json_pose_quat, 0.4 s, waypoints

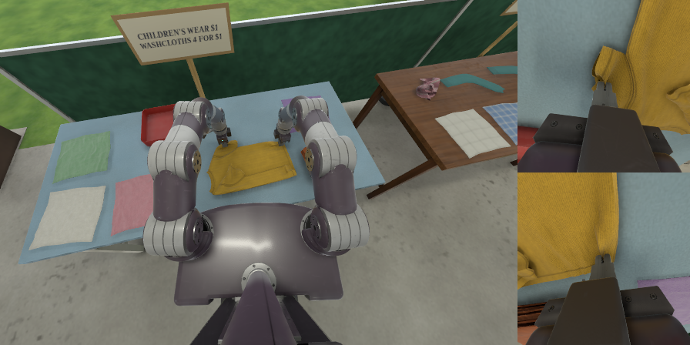R 557 -143 20, 2 0 -100, 98 19 2, 3. L 558 164 24, 2 0 -100, -98 -18 -2, 2. Base. Camera 4 -2 841, 42 -1 -91, -3 -100 0
{"right": {"position": [0.557, -0.143, 0.020], "rotation": [0.009, 0.637, 0.771, 0.007], "gripper": 0.003}, "left": {"position": [0.558, 0.164, 0.024], "rotation": [0.006, -0.769, 0.639, -0.008], "gripper": 0.002}, "base": [0.000, 0.000, 0.000]}

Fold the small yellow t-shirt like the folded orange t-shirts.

{"right": {"position": [0.549, -0.145, 0.040], "rotation": [0.034, 0.636, 0.770, 0.034], "gripper": 0.000}, "left": {"position": [0.534, 0.159, 0.064], "rotation": [0.026, -0.769, 0.638, -0.034], "gripper": 0.000}}
